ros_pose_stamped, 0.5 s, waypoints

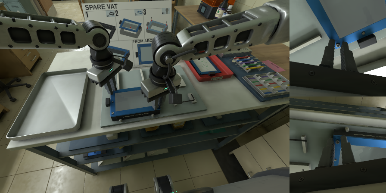R 355 -101 64, 0 0 -100, -34 94 0, 14. L 458 62 63, 0 0 -100, -78 63 0, 14. Base. Head -10 50. Camera 116 -13 412, 63 -11 -77, -17 -99 0
right_pose: {position: {x: 0.3549, y: -0.1011, z: 0.0640}, orientation: {x: 0.171, y: -0.985, z: -0.001, w: 0.001}}
right_gripper: {position: 0.0142}
left_pose: {position: {x: 0.4583, y: 0.0617, z: 0.0626}, orientation: {x: 0.430, y: -0.903, z: -0.001, w: 0.001}}
left_gripper: {position: 0.0137}
base: {forward: 0.0000, left: 0.0000, turn_left: 0.000}
head: {pan: -0.168, tilt: 0.879}

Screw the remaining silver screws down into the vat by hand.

right_pose: {position: {x: 0.3557, y: -0.1017, z: 0.0642}, orientation: {x: 0.002, y: -1.000, z: -0.001, w: 0.001}}
right_gripper: {position: 0.0002}
left_pose: {position: {x: 0.4581, y: 0.0622, z: 0.0625}, orientation: {x: 0.270, y: -0.963, z: -0.002, w: 0.001}}
left_gripper: {position: 0.0000}
base: {forward: 0.0000, left: 0.0001, turn_left: 0.000}
